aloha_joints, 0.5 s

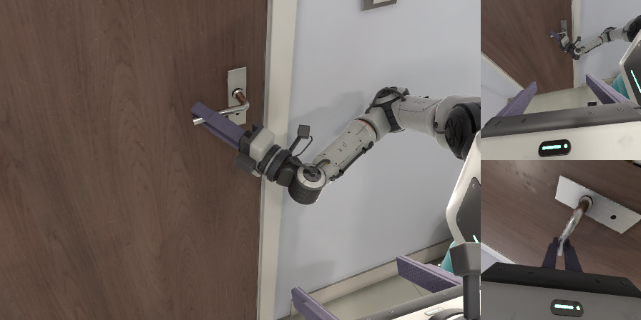R joints 1 60 -24 125 -51 -84 -18, 493 -484 1024, 72 -65 24, -4 -39 -92, 16. L joints 73 36 -25 127 -79 89 10, 346 30 1158, 18 -79 -59, -98 -21 -3, 128. Torso joints 307. Camera 525 364 1696, -10 -72 -69, -99 14 0
[1.267, 0.621, -0.435, 2.224, -1.371, 1.550, 0.178, 1.00, 0.022, 1.044, -0.417, 2.185, -0.885, -1.458, -0.312, 0.13, 0.307]

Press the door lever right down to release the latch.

[1.274, 0.614, -0.443, 2.221, -1.375, 1.551, 0.182, 1.00, -0.031, 1.100, -0.411, 2.199, -0.803, -1.448, -0.363, 0.00, 0.307]
